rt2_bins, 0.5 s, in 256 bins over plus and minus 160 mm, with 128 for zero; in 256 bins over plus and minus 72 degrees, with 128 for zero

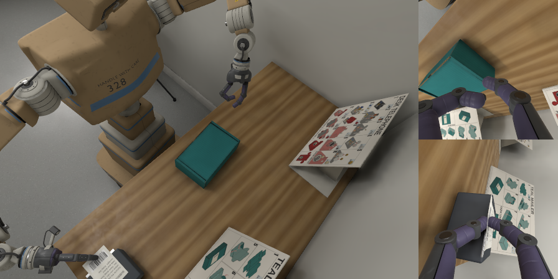R 432 -521 919, 79 58 -20, 17 11 98, 0, tips 0 -6 145, 0 5 146. L 473 182 995, 25 -34 -91, 67 73 -10, 0, tips 0 0 146, 0 -11 109. Base. Camera 673 -370 1755, -21 42 -88, 80 59 8

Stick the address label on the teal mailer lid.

0 116 152 184 137 134 128 255 128 128 128 128 128 128 127 128 128 128 128 128 255 128 128 128 128 128 128 128 128 128
